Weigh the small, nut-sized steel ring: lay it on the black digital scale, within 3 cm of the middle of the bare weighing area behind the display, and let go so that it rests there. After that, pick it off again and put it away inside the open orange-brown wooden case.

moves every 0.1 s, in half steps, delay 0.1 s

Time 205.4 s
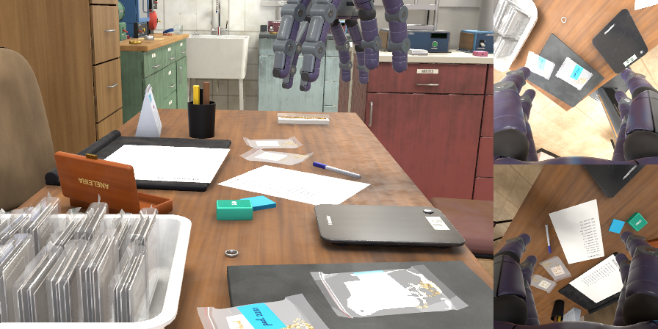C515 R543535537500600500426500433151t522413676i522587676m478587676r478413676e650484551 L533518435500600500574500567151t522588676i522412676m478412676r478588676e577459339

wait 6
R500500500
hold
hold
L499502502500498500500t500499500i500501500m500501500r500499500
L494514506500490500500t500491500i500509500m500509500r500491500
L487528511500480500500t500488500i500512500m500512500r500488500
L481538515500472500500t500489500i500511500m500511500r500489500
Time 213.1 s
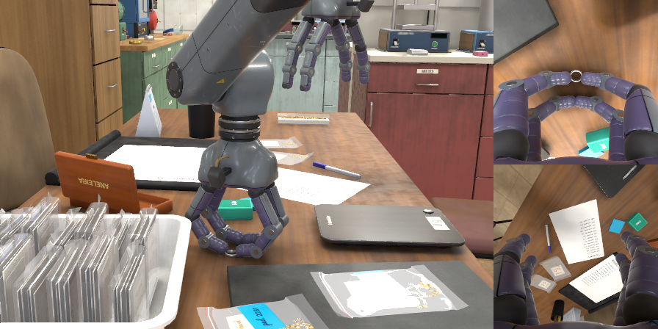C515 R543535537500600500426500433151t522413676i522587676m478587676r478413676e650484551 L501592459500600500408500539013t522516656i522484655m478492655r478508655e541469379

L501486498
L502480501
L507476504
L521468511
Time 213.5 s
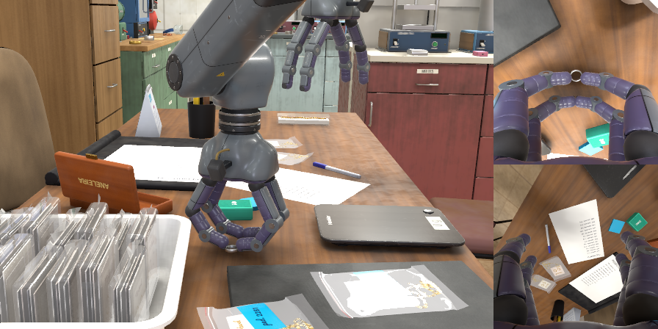C515 R543535537500600500426500433151t522413676i522587676m478587676r478413676e650484551 L501588459500600500408500539012t522516656i522484655m478492655r478508655e542468377

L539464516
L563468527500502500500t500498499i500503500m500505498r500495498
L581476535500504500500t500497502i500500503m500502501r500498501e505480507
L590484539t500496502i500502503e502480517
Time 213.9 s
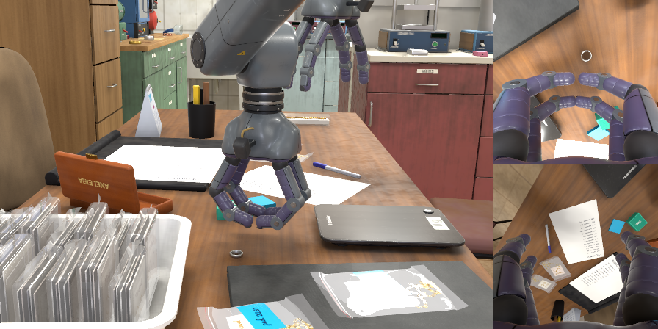C515 R543535537500600500426500433151t522413676i522587676m478587676r478413676e650484551 L512582463500600500408500540004t522512654i522489654m478492655r478508655e544465376

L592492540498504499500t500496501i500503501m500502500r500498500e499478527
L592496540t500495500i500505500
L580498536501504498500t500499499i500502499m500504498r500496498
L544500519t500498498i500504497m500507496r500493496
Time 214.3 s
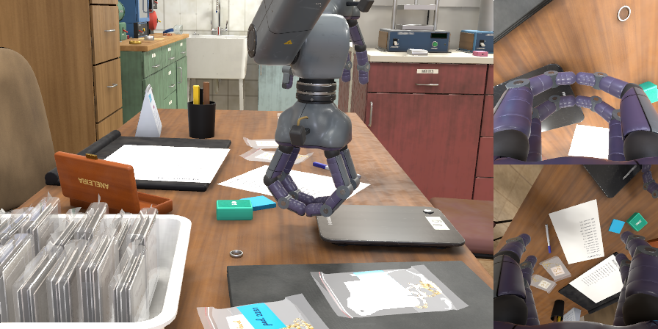C515 R543535537500600500426500433151t522413676i522587676m478587676r478413676e650484551 L532580472499600499409500542000t522507656i522491656m478492657r478508657e544459382

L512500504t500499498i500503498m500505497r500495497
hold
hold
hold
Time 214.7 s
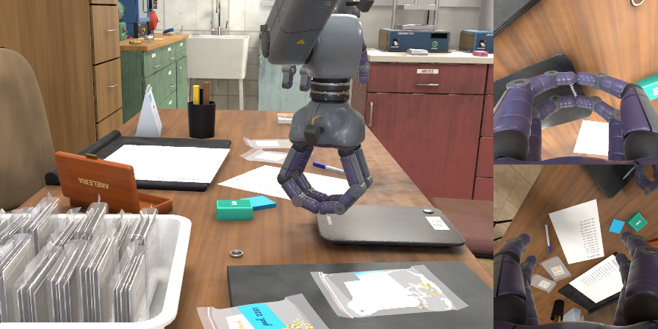C515 R543535537500600500426500433151t522413676i522587676m478587676r478413676e650484551 L535580473500600500410500543000t522508655i522492655m478492657r478507657e544458384

L486500492i500502499m500504498r500497498
L466500484t500503500i500498500m500498499r500502499
L446500473500502500500t500511502i500490500m500489499r500511499
L433500469t500515501i500485500m500483499r500517499
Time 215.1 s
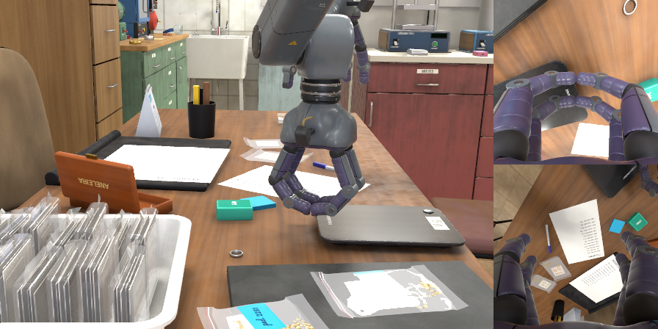C515 R543535537500600500426500433151t522413676i522587676m478587676r478413676e650484551 L530580471500600500410500543000t522510655i522491655m478491656r478509656e544459382

L428502466500504500500t500513501m500485500r500515500
L426502465
L429502464499502502500t500502499m500497500r500503500
L434502467499502502500
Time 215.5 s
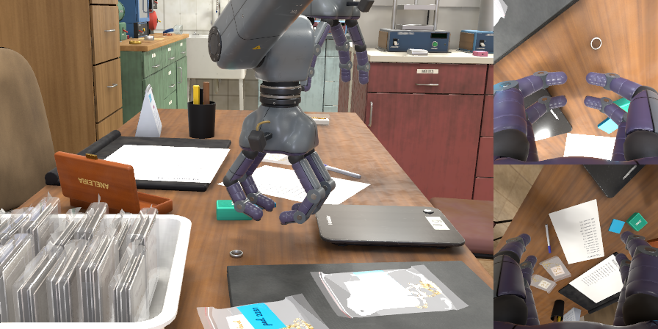C515 R543535537500600500426500433151t522413676i522587676m478587676r478413676e650484551 L514580463501600500411500545028t522524657i522477656m478475656r478525656e544464375

L447504476i500499500m500501500r500499500
L464506483499502502500
L482504491
hold
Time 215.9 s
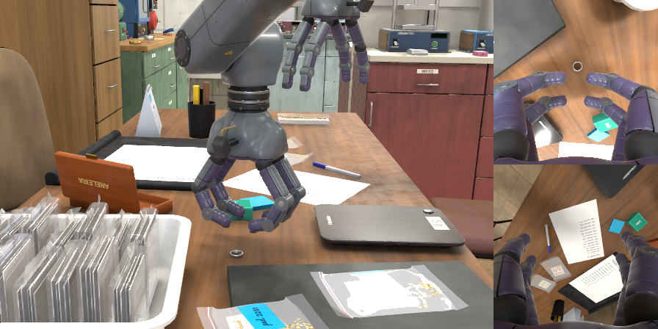C515 R543535537500600500426500433151t522413676i522587676m478587676r478413676e650484551 L504581458500600500411500547029t522524656i522476656m478476656r478524656e544467373

hold
hold
hold
L500516500
